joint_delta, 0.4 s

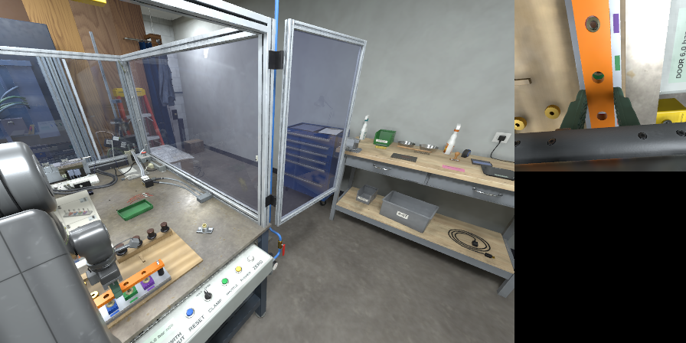R joints 0 36 95 0 49 -90, 514 -64 89, 0 1 -100, -100 0 0, 34. Torso joints 432. Base. Camera -106 -69 707, 61 -67 -42, -74 -67 0

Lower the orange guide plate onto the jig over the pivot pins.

R500507502501490499515 B500500500
